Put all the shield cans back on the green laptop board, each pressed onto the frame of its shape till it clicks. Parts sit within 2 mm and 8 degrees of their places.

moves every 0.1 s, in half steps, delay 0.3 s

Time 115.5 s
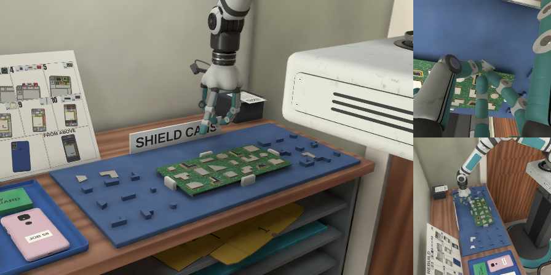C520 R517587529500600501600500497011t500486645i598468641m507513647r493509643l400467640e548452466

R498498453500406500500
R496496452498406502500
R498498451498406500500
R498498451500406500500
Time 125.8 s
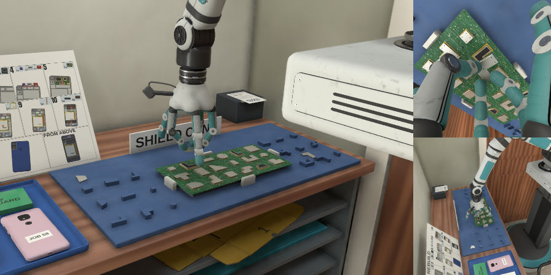C520 R499592495500600500588500548019t500486644i589471645m513514646r487514645l400467640e534443452

R502514500
hold
R502498498
hold
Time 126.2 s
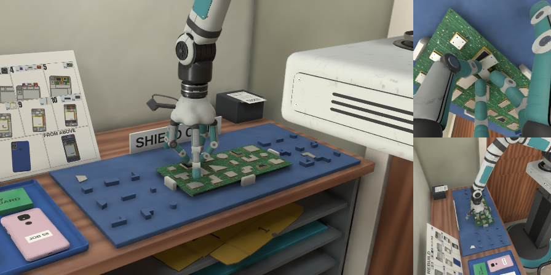C520 R500600495501600500591500542019t500486644i589471645m513514646r487514645l400467640e532448454

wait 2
R499500496500478502500
R497500493500460502500
R497500493500468500500
R500502498
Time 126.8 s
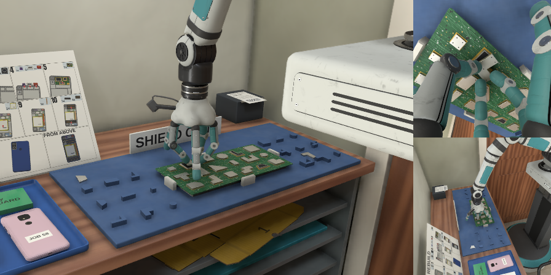C520 R500600495500600500591500542019t500486644i589471645m513514646r487514645l400467640e532449455

R502504500
R502508500
R502512498
R502518498
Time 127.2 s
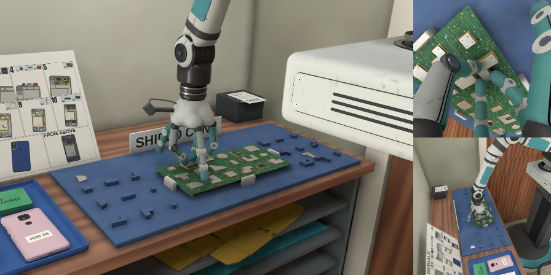C520 R499600494500600500581500559019t500486644i589471645m513514646r487514645l400467640e532449454

R502522498
R504528499
R506528501
hold
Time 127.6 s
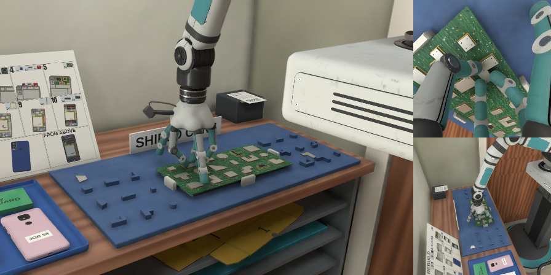C520 R499602494500600500581500559018t500487643i589471645m512514645r487514645l400467640e531451455

hold
R506512501t500498502i502499499m498500500r503500500l499500499
R506498501t500494503i511496494m500502501r501502501l496499497
R506490501t500489504i519494488m502505502r499505502l492498494
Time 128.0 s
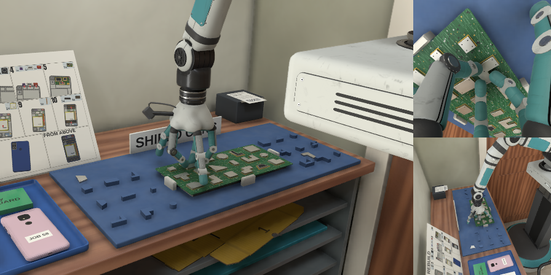C520 R499602494499600500581500559018t500487642i589471645m512514645r487514645l400467640e531452455

R506482499t500488503i517495488m502506501r499507501l491497493
R510478500502494500500t500491502i512496491r499506501
R518478504502484500500t500497501i508497493
R532484513500468500500l496499497
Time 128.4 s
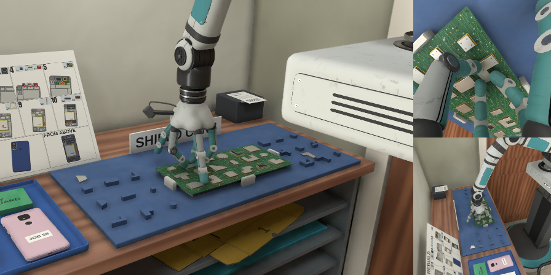C520 R499602494500600500581500559022t500483645i598468640m512515645r486515646l399467639e532450455

R551492521500452500500
R567496529500436500500l496499497
R578496535500426500500l495498496
R584498537500418500500
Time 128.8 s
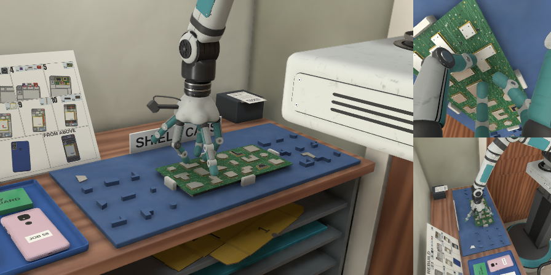C520 R502598495500600500573500568034t500475647i611464630m514519646r485520647l393465635e534447455

R584500537500416500500
R584500537500414500500
R584498537500414498500
R586498537500414498500
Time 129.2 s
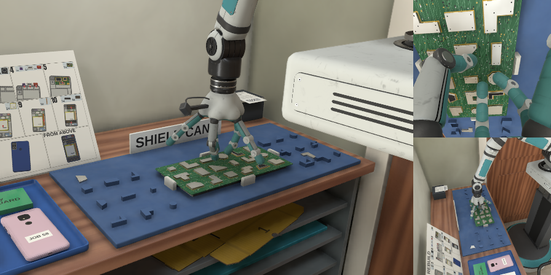C520 R518597502500600500529500596034t500475647i612463629m514520646r485521647l389464631e543445460

R584498537500414500500
R585500535500416500500
R585500535502416500500
R584500537502414498500
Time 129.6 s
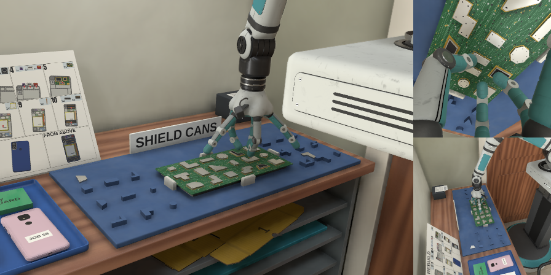C520 R536597510500600500467500594034t500475647i612463629m514520646r485521647l387463629e554445465

R584498537500414498500
R581498534500418498500
R575500533500424500500
R565506529502434500500
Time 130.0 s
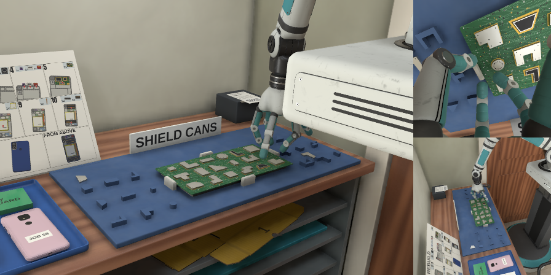C520 R554598518499600500418499557034t500475647i612463629m514520646r485521647l387463629e565446469

R555510522502444500500
R540514515500458498500
R523520507500476498500
R510518502500488498500
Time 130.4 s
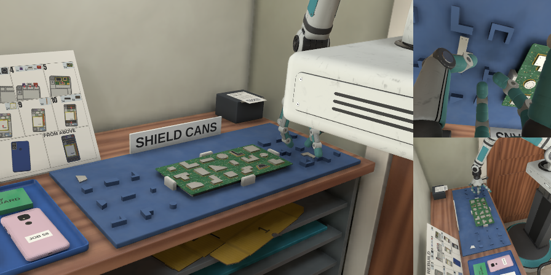C520 R570598526499600500400499505034t500475647i612463629m514520646r485521647l387463629e575449472

hold
R500500498
hold
hold
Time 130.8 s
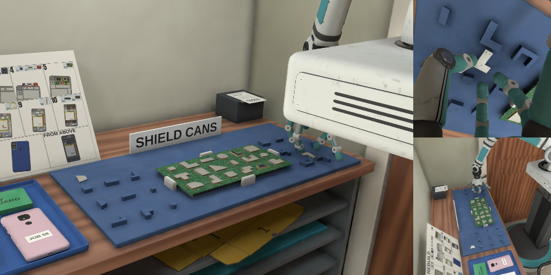C520 R575602528500600500401500484034t500475647i612463629m514520646r485521647l387463629e578453474

hold
hold
R498498498
hold
R499498496
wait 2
R500506498
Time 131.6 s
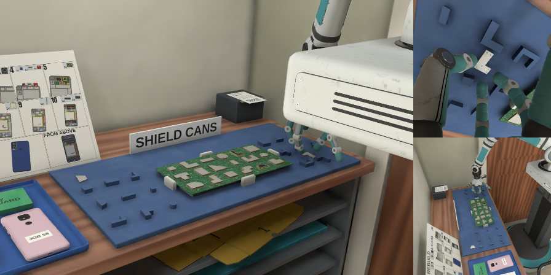C520 R575603528500600500401500484034t500475647i612463629m514520646r485521647l387463629e578453474

R498514498
R498512498
hold
R501498496
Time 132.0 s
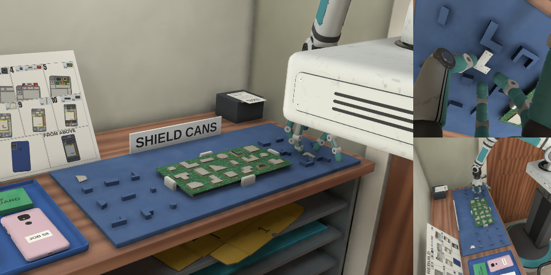C520 R575603528500600500401500484034t500475647i612463629m514520646r485521647l387463629e578454474

hold
hold
hold
Rt500504500m499498501r502497500
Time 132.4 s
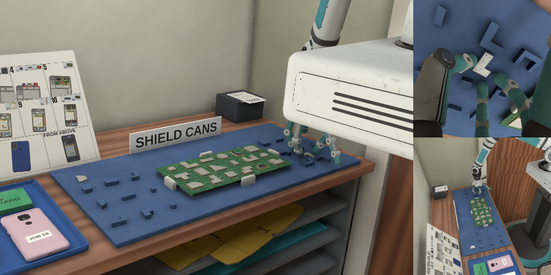C520 R575605528500600500401500484034t500475647i612463629m514520646r485521647l387463629e578455475

R500500498t500508500m497495501r504494500
Rt500511500m495493500r506492500
Rt500506500m496495500r503496500
Rt500505499m496495499r503495499
Rm499498499r501499499
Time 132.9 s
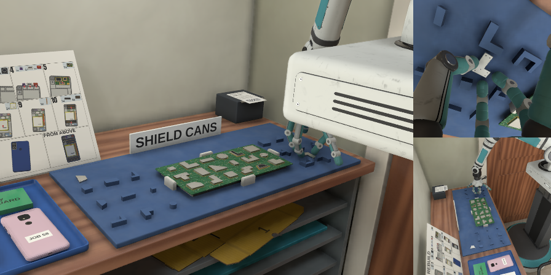C520 R575605528500600500401500484026t500480647i612463629m513517647r488517647l387463629e578455475

Rt500506497i497501503m497496497r502496498l503501503
Rt500506497i495502505m497495497r502497498l505502505
Rt500506497i494502505r503496498l506502505
R500498498t500505498i494502505m497495498l506502505
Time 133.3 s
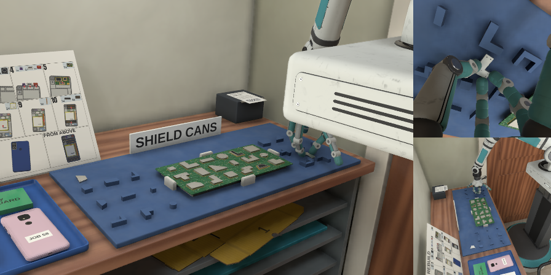C520 R575605528500600500401500484017t500485647i612463629m510515647r491513646l387463629e578455475

R498486498502502502500i494502505m497496498l506502505
R497472497502508502500t500504498i494502505l506502505
R489464495500524500500t500503498i494502504m498497498r502499499l506502504
R477466491500544500500i496501502
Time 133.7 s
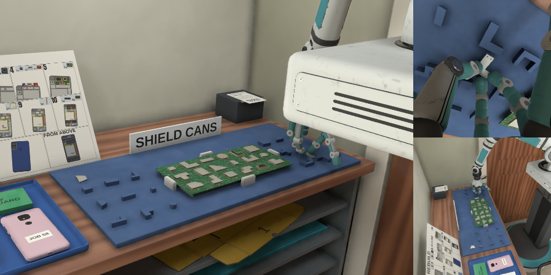C520 R575605528500600500401500484013t500488646i606465635m510513646r491511646l394466635e578455475

R466474488500562500500
R460482487498574500500i496501502m497496497r503498498l504501502
R456488486498584500500t500504498i494502504l506502503
R454492486500590500500m496495497l507502504
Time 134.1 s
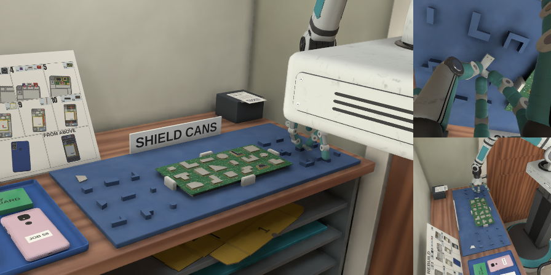C520 R572598527499600501400499507013t500488646i599467640m510513647r491511646l400468640e577450473

R452494485500592500500i494503504l506502503
R452496485500592500500i496502502l505502503
R452498483500592500500
R454498484500594502500
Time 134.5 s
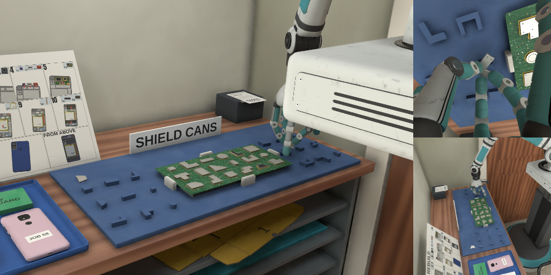C520 R562596525500600500423500564013t500488646i594469643m510513646r491511645l406469643e571447471

R454498486500594502500i498500501
R454498486500592500500
R452498485500592500500
R452498485500592500500
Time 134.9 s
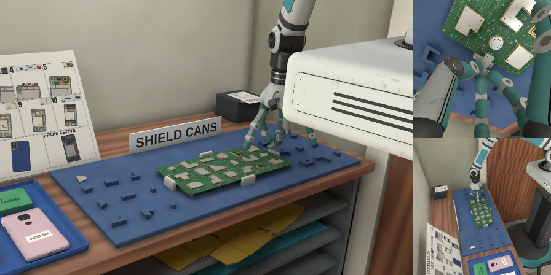C520 R552596522500600500481500598013t500488646i591471644m510513646r491511645l410471645e565447469

R454498486500592500500
R456500486500590502500
R460502487500582502500
R464504488500572500500
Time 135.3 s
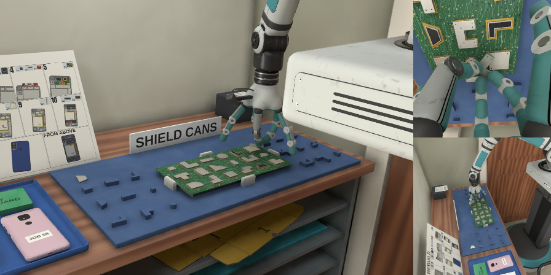C520 R541596519500600500547500589013t500488646i589471645m510513646r491511645l410471645e559447468

R470506489500560500500
R477506493500550500500
R485510495500534500500
R491512496502522500500
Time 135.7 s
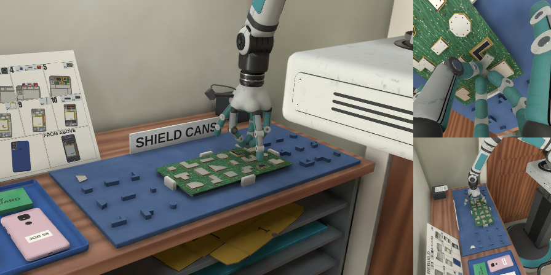C520 R533597517500600500587500549013t500488646i589471645m510513646r491511645l410471645e554448466

R497508497m497496498
Rt500503498i503499498m497497498r502499499l497499499
Ri505499497l496498498
R500498498500500500500i506499497l495498497
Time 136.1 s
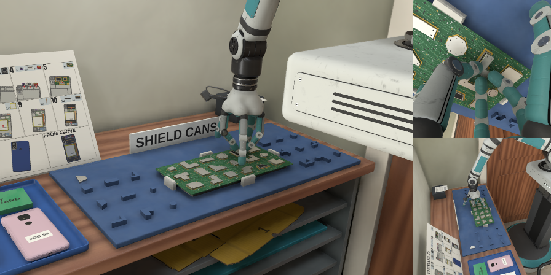C520 R529599516500600500596500527013t500488646i589471645m510513646r491511645l410471645e551450466

hold
hold
R500500498i502499499l498499499
R498502498
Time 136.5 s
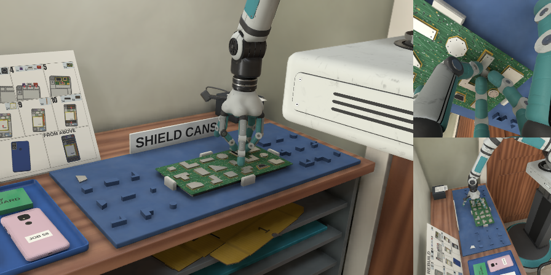C520 R529600516500600500596500527013t500488645i594470643m510513647r490511646l406469643e551450466

R498506498500498500500
R500508498
R500512498
R500516498
R502524498i499500500
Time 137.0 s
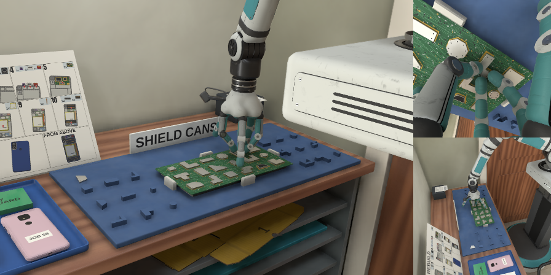C520 R529600516500600500596500528013t500488645i597469642m510513647r490511646l404468641e550451466

R502530498t500504498i498501501m497496498r504498498l502501501
R502530498i497501502m497495498l504501502
Ri496501502l504502502
Ri495501502l505502502
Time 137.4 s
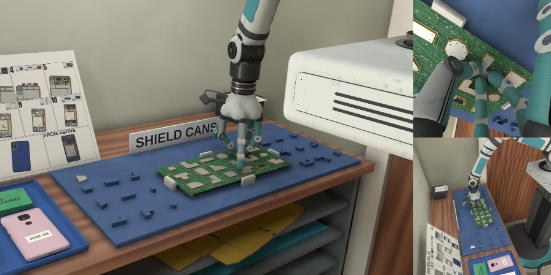C520 R529602516500600501596500528013t500489645i596469642m509514646r490511646l404468641e550452467

hold
R502526498i498501501l502501501
R502514498t500500499i505499498m499497500r502500499l495498498
R502500498t500494501i513496493m502501501r499505500l488496493
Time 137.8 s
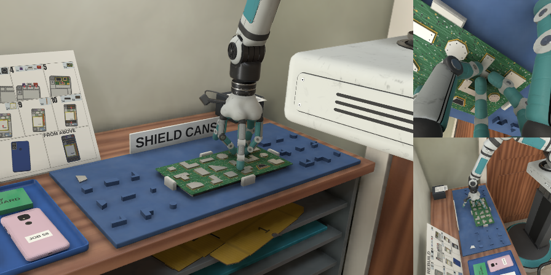C520 R529602516500600501596500528013t500488645i591470644m509514645r490511646l409470644e550452467

R502492498t500489502i519494488m504504502r497508501l483495489
R500482498t500489502i516495488m505506501r496508501l487496491
R501470496m504505501r497505501l489497492
R497462495500494500500t500498500m502502500l493497494
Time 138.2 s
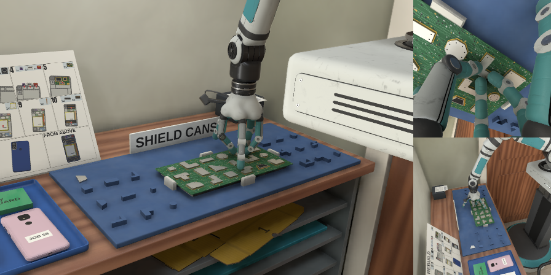C520 R529602516500600501596500528016t500485645i598468641m510514645r490513645l403468641e550452467

R486462491500476500500i504499496l495498495
R472464488500456500500i504498496l497499497
R459474481500438500500
R450482477498426500500
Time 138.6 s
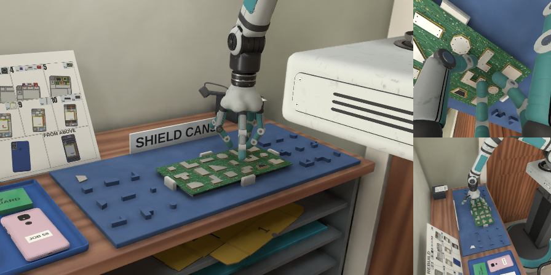C520 R528596515500600501595500532031t500477646i607465634m514519646r486519646l390464631e551448465

R442490475498416500500
R440494475500410500500
R440498473500408502500
R438498472500408502500
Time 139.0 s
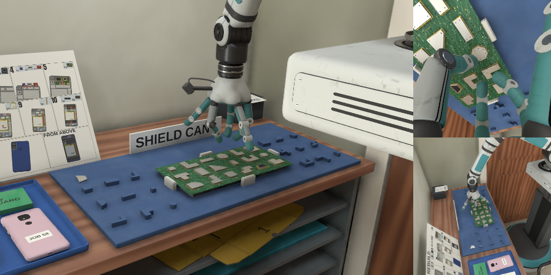C520 R518591511500600500569500572031t500477646i608465634m514519646r486519646l388464629e547444461

R438498474500410500500
R440498475500410500500
R440500473500408502500
R440500473500408502500
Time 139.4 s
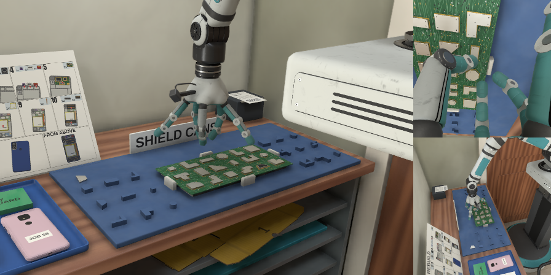C520 R505590506500600500509500600031t500477646i608465634m514519646r486519646l387464629e540445457

R440498473500408500500
R440498475500408500500
R440498475500408500500
R440498475500410502500
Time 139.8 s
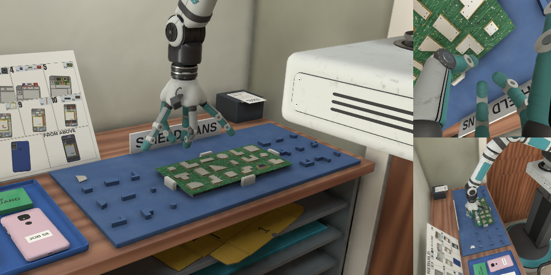C520 R492591500500600500445500583031t500477646i608465634m514519646r486519646l387464629e533446453

R440498473500410502500
R440498473500408500500
R440498475500408500500
R440500475500408500500
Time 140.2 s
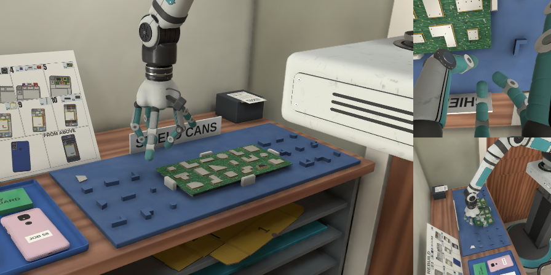C520 R478591495500600500405500530031t500477646i608465634m514519646r486519646l387464629e526449449

R440498475500408502500
R442498473500408502500
R440496475500410502500
R442498475500410500500
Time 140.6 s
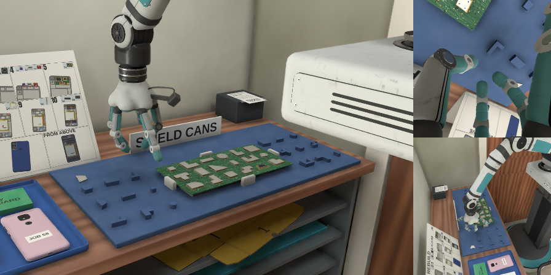C520 R465591489500600500407501463031t500477646i608465634m514519646r486519646l387464629e520453445

R442502475500408500500
R442508475500410502500
R447518478500420502500
R455530480500430502500
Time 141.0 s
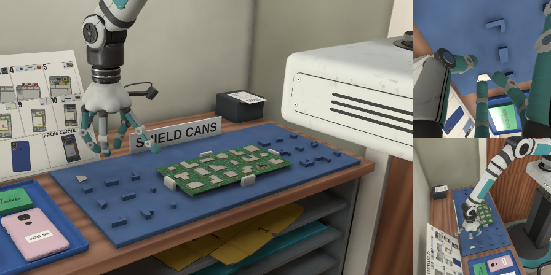C520 R452591484500600500450500413031t500477646i608465634m514519646r486519646l387464629e514458441

R470542485500450500500
R484550490502470500500
R495544497502486502500
R500530500500496502500
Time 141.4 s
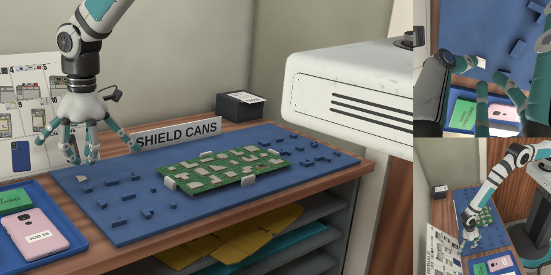C520 R440596479500600500504500400031t500477646i608465634m514519646r486519646l387464629e509467438

R504514501
hold
hold
hold
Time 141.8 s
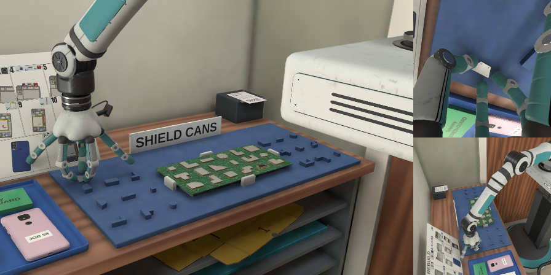C520 R439604479500600500514500401031t500477646i608465634m514519646r486519646l387464629e507477438

R502498500
hold
Rt500503500i505499495m498498500r502498500
R504500499t500507500m496495500r504495500
Rt500507500m494492500r506492500
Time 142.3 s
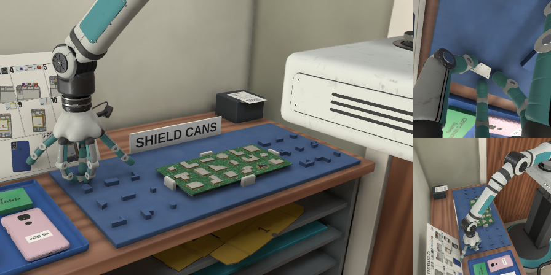C520 R439605479500600500513500401031t500477646i608465634m514519646r486519646l387464629e507477438

Rm497496500r503496500
R502498500t500504500m497496500r503496500
Rt500502499i504499496m499499499r501499499l501500501
Rt500505497i501499499m497497497r502497497l503501503
